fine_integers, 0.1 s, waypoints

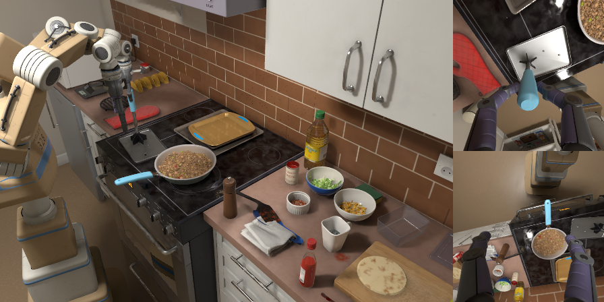R 365 -186 1324, 0 0 -100, 0 100 0, 126, tips 0 -74 146, 0 74 147. L 481 309 1161, 1 0 -100, -19 -98 -1, 24, tips 0 20 145, 0 -21 146. Base. Camera 241 -1374 1946, 32 77 -56, 91 -41 -3
36476,-18603,132375,2,-31397,-3,12610,0,-7439,14612,0,7363,14674,48068,30942,116116,-31222,2951,-130,2385,0,1989,14519,0,-2056,14565,0,0,0

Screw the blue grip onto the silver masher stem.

36507,-18519,132385,0,-31407,-5,12610,0,-7436,14613,0,7360,14675,48046,30980,115811,-29616,10160,-52,919,0,771,14087,0,-214,13912,-14,50,1
